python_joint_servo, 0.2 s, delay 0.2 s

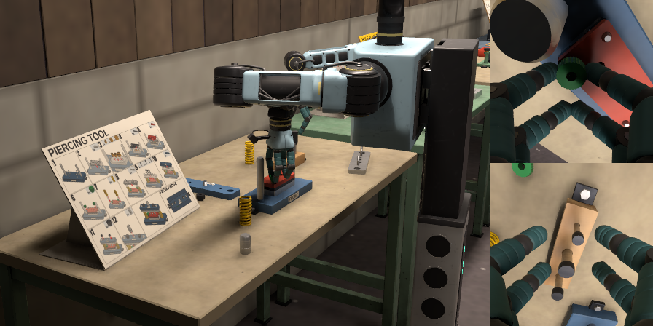R joints 81 82 -88 107 -93 83 18, 423 -399 119, 0 1 -100, -99 -13 0, 38, tips 19 -27 131, 19 27 131, -19 27 131, -19 -27 131. L joints 91 14 -105 110 -94 75 45, 337 -22 85, 0 0 -100, 62 -79 0, 19, tips 19 18 131, 19 -18 131, -19 -6 127, -19 6 127. Torso joints 739. Base. Camera -237 1608 665, 37 -88 -30, -92 -38 -1
right.servo_j([1.412, 1.429, -1.540, 1.872, -1.628, 1.453, 0.314])
right.gripper.move(0.038)
right.move_thumb(0.019, -0.027, 0.131)
right.move_index(0.019, 0.027, 0.131)
right.move_middle(-0.019, 0.027, 0.131)
right.move_ring(-0.019, -0.027, 0.131)
left.servo_j([1.590, 0.238, -1.840, 1.924, -1.645, 1.317, 0.789])
left.gripper.move(0.019)
left.move_thumb(0.019, 0.018, 0.131)
left.move_index(0.019, -0.018, 0.131)
left.move_middle(-0.019, -0.006, 0.127)
left.move_ring(-0.019, 0.006, 0.127)
torso.move(0.739)
base.move(0.000, 0.000, 0.000)

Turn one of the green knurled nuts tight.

right.gripper.move(0.039)
left.servo_j([1.604, 0.269, -1.855, 1.965, -1.647, 1.307, 0.157])
left.gripper.move(0.005)
left.move_thumb(0.019, 0.013, 0.130)
left.move_index(0.019, -0.009, 0.128)
left.move_middle(-0.019, -0.010, 0.129)
left.move_ring(-0.019, 0.009, 0.128)
